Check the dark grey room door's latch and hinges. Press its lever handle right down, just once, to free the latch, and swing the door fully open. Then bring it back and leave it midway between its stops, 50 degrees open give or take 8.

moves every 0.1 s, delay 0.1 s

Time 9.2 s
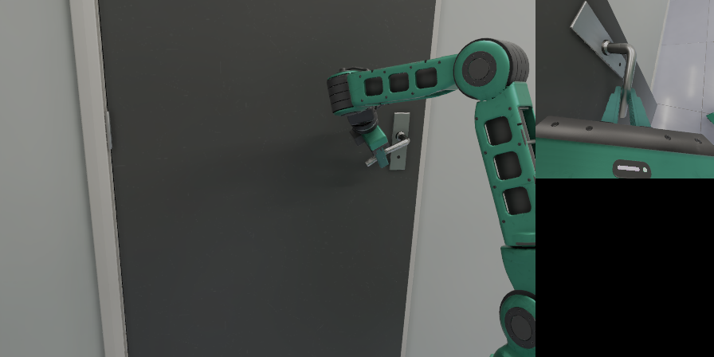C518 R578605605538574556532547418018e604527491

R496492472496501517500
R496491471497501517500
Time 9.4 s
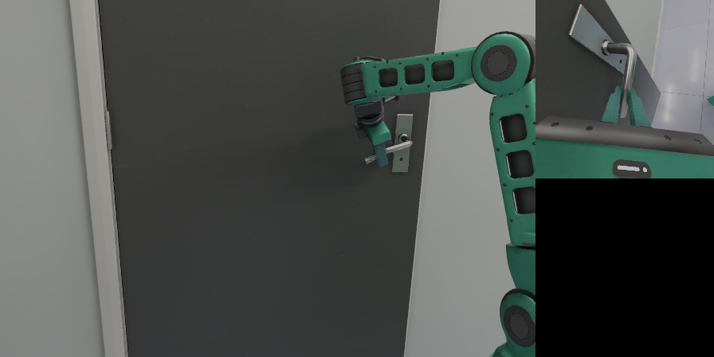C518 R577602600529579554523549416018e609524485

R496491466497502517500
R497491459498503515500
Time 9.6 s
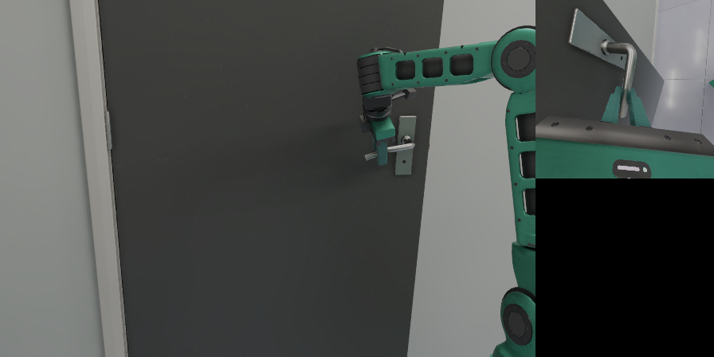C518 R575600594519583553513551415018e615521476

R497495451499505509500
R497498445499506504500
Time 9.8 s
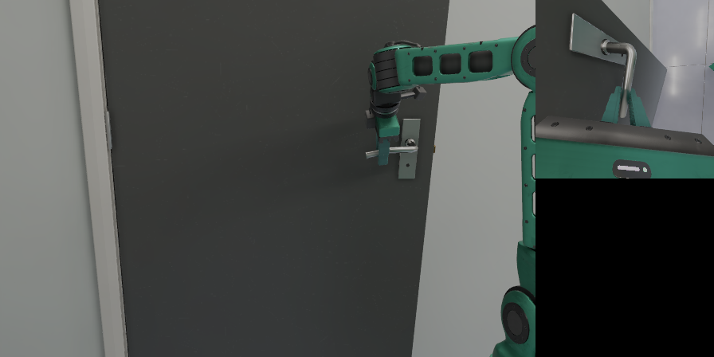C518 R574598585512585552503552414018e618519465

R496499444499506503500
R494499444499506503500
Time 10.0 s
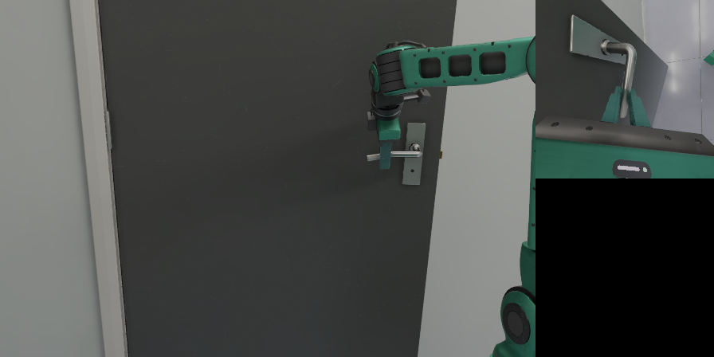C518 R573597573514585551496552415018e620519456

R493500446499506502500
R491500446499506502500
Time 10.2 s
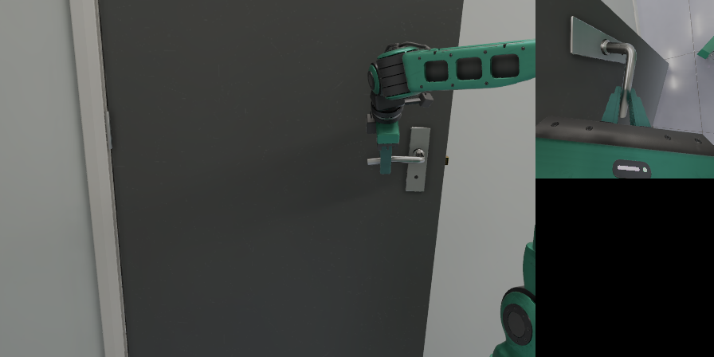C518 R571597561515585550490552415017e622518448

R489500446499506502500
R488499446499506502500
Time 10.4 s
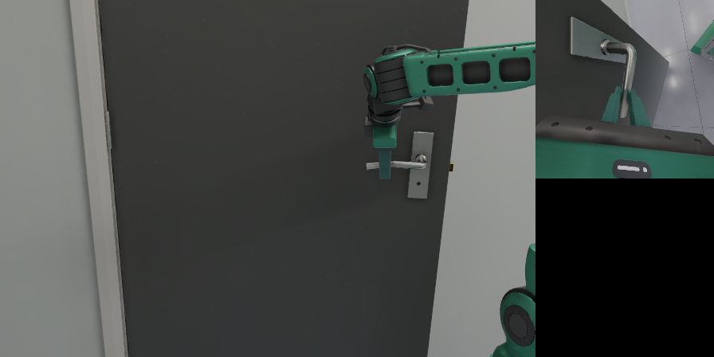C518 R568597549517585549483552416017e623519442

R487499450500505503500e496500500
R487499453500505502500e494500504
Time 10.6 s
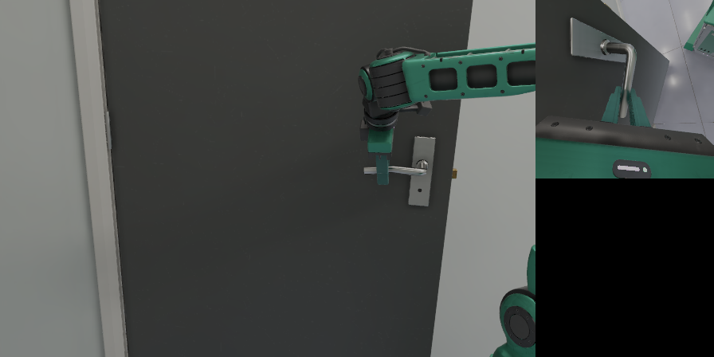C518 R565596538519585548477552417017e625519439

R489500461500504502500
R492500470499502502500
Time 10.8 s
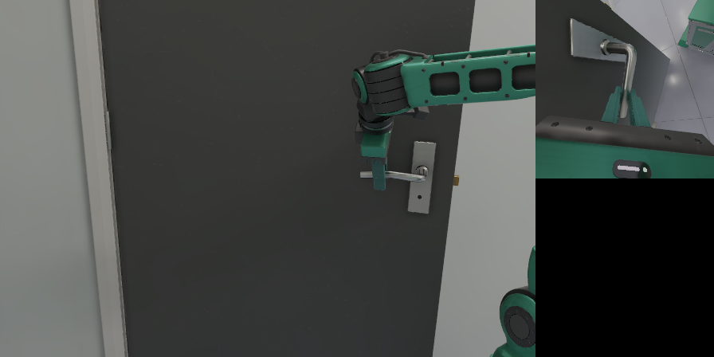C518 R561596529520585548472552419018e625519436

R495500479499501501500
R498500487500500501532
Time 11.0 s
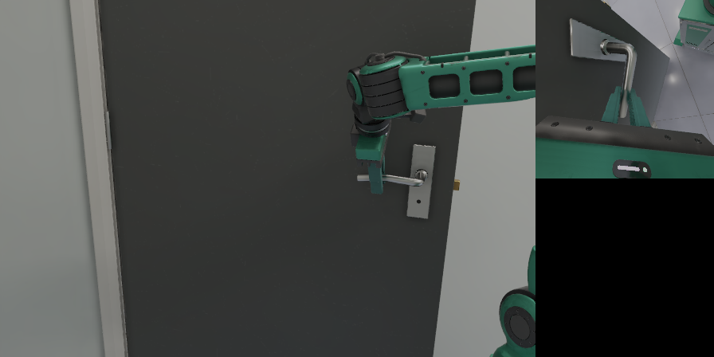C518 R559596523521586547469551420018e625519436

R501500493
R502500496
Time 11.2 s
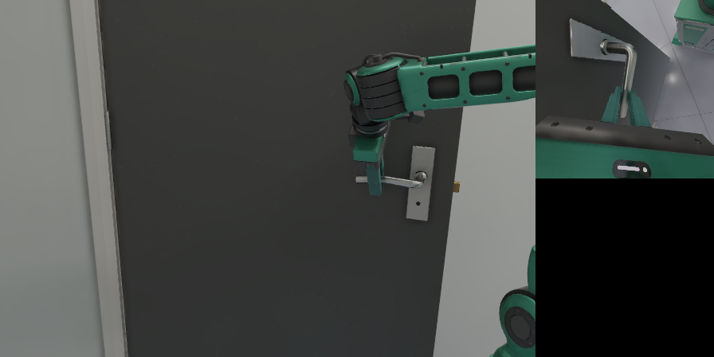C518 R558596521521586547468551420017e625519436

hold
hold
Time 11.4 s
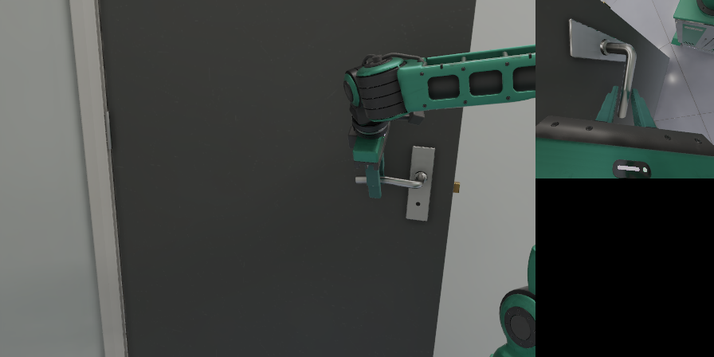C518 R558596521521586547469551420044e624519436

R502499499500499500500
hold
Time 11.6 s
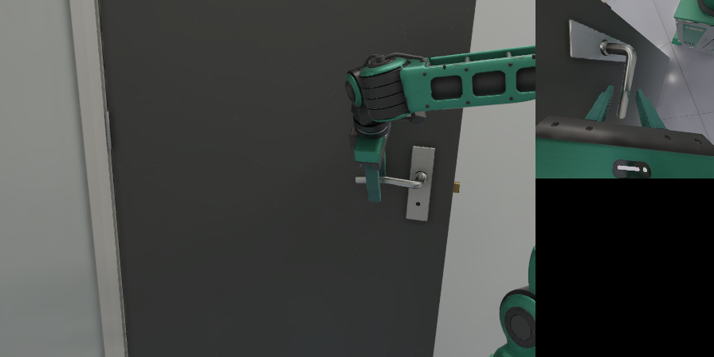C518 R558596520521586547469551420050e625520435

hold
hold
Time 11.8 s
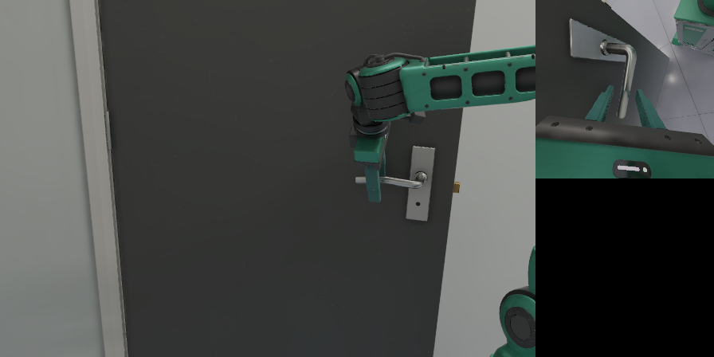C518 R558596520521586547470551420050e625520435

hold
hold
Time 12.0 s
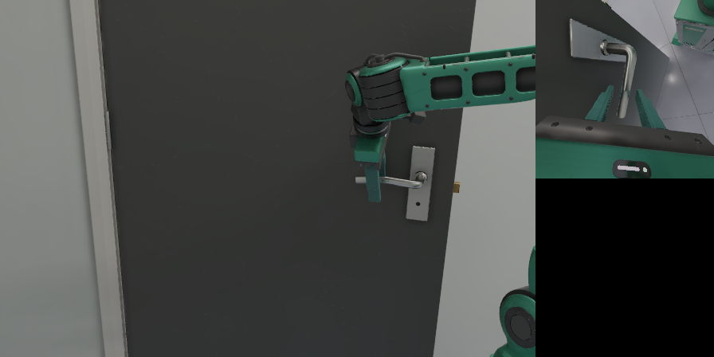C518 R558596520521586547470551420050e625520435

R503500499
R504500499
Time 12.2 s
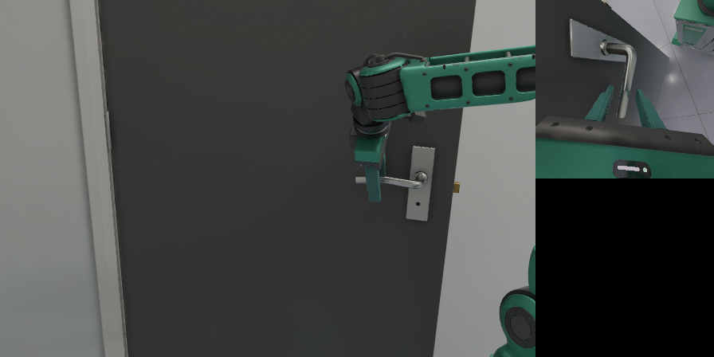C518 R558596520521586547470551420050e625520435

hold
hold
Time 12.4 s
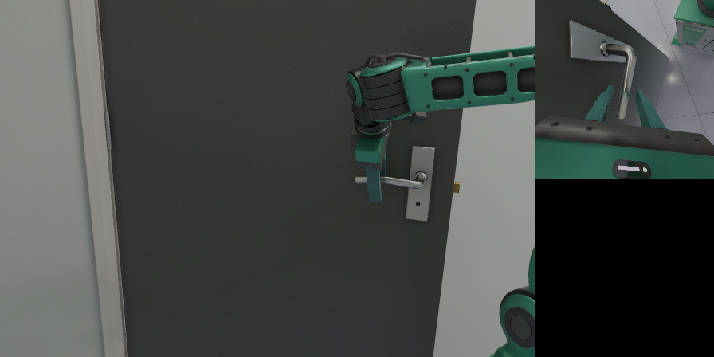C518 R559596520521586547470551420050e626520435

hold
R501493496
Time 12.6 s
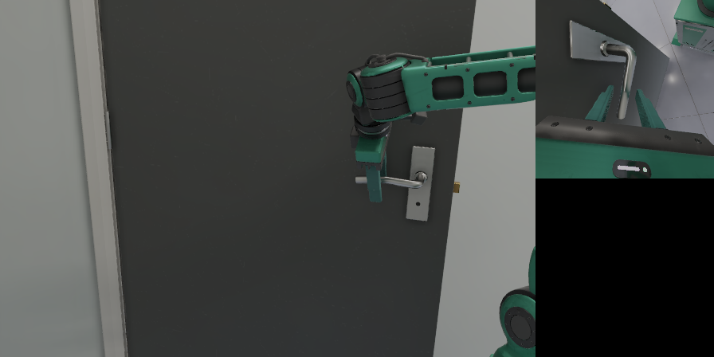C518 R559596520521586547470551420050e626520435

R501486491
R505480484
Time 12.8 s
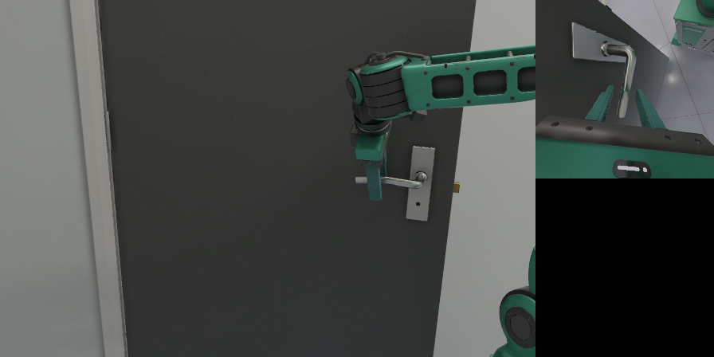C518 R558594519521586547470551420050e625520435

R512476478499499501500
R523475473497495501500
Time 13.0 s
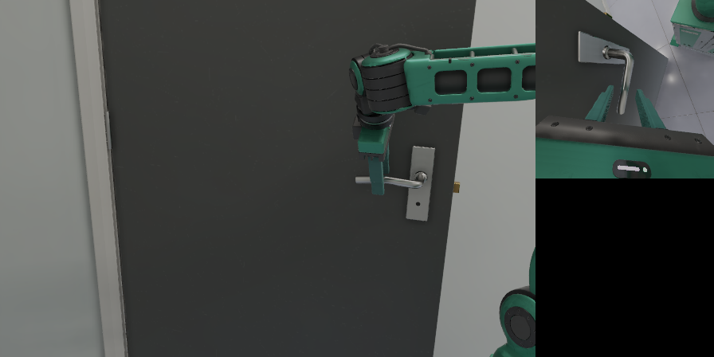C518 R559589515520586547470551419050e626520433

R533478471495490500500
R540482473493483499500
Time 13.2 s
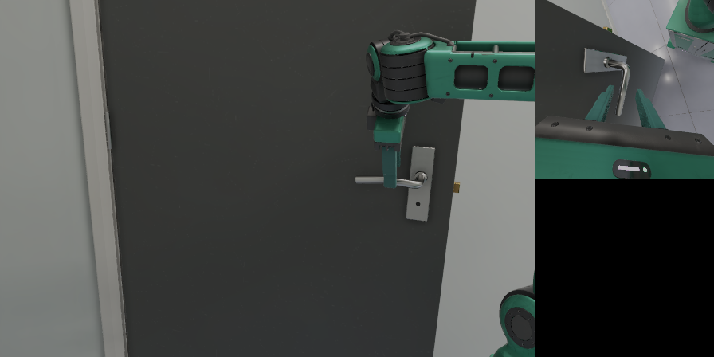C518 R565584509517588545474548416050e631522425

R544484478493478497500
R546485482494475497500
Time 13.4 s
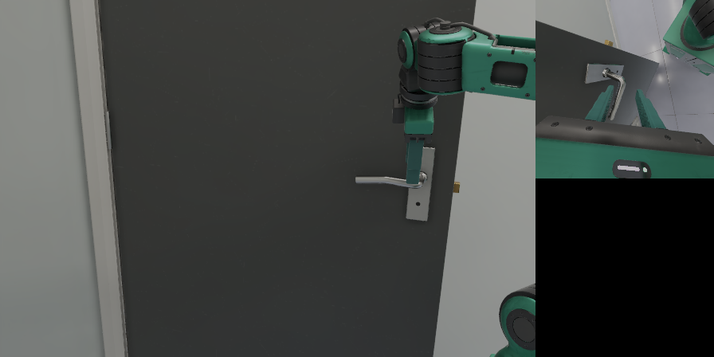C518 R574580503511590542487544411050e641525415

R547487487494473498500
R549488493494472499500
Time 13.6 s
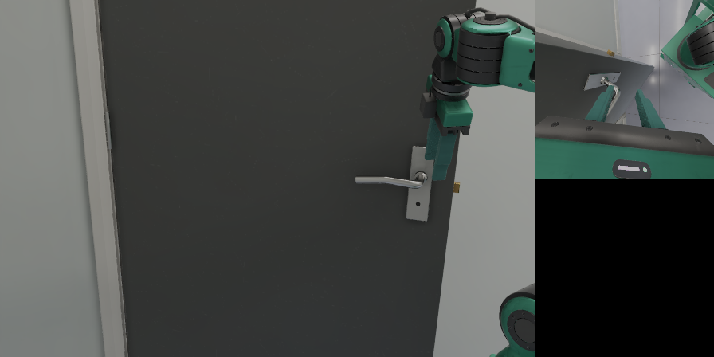C518 R584577500504592540506540408050e651531407

R549489498495471499500
R549490505497469500500
